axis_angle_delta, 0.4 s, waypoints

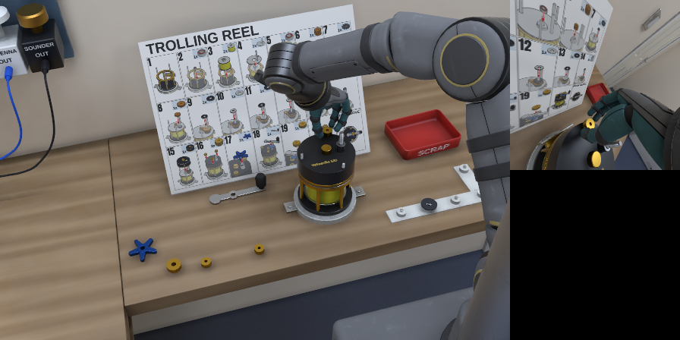R 535 74 964, 1 1 -100, 41 -91 -1, 22, tips 13 22 105, 20 57 105, 5 57 106. Base. Camera -220 350 1658, 70 -12 -70, -23 -97 -6

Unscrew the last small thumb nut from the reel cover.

position: -0.1 0.0 -0.1; rotation: -0.01 0.02 -1.00 43.6; gripper: 0.0; thumb: 0.0 0.5 0.0; index: 0.0 -0.5 0.0; middle: 0.0 -0.4 0.0
base: 0.0 0.0 0.0
